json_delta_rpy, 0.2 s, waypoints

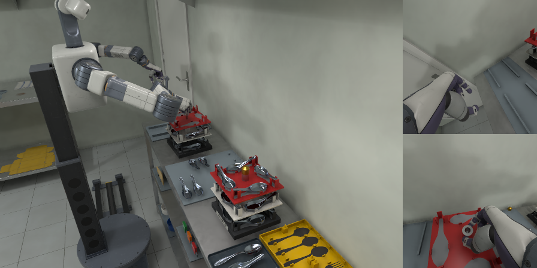R 525 -82 224, 29 41 -87, 81 -58 0, 11, tips 15 29 124, 15 66 125, 6 44 64, -10 43 57, -21 41 52. L 491 303 291, 0 1 -100, -100 0 0, 19, tips 15 -23 124, 15 -70 126, 6 -43 73, -10 -40 66, -21 -39 59. Base. Camera 8 -1467 847, 35 81 -46, 90 -42 -5

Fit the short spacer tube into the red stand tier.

{"right": {"position": {"x": -0.1, "y": 0.0, "z": -2.5}, "grip": 0.00, "thumb": {"thumb_x": 0.0, "thumb_y": 7.6, "thumb_z": -1.6}, "index": {"index_x": 0.8, "index_y": -5.8, "index_z": -1.2}, "middle": {"middle_x": 0.0, "middle_y": 0.1, "middle_z": 0.0}, "ring": {"ring_x": -0.1, "ring_y": 0.3, "ring_z": -0.1}, "little": {"little_x": 0.5, "little_y": 0.0, "little_z": 0.0}}, "left": {"position": {"x": 0.1, "y": 0.2, "z": 0.0}, "grip": 0.19, "thumb": {"thumb_x": 0.1, "thumb_y": 0.4, "thumb_z": 0.0}, "index": {"index_x": -0.1, "index_y": 0.4, "index_z": 0.0}, "middle": {"middle_x": -0.4, "middle_y": -0.5, "middle_z": -0.5}, "ring": {"ring_x": 0.0, "ring_y": 0.0, "ring_z": -0.3}, "little": {"little_x": 0.3, "little_y": 0.0, "little_z": 0.1}}}
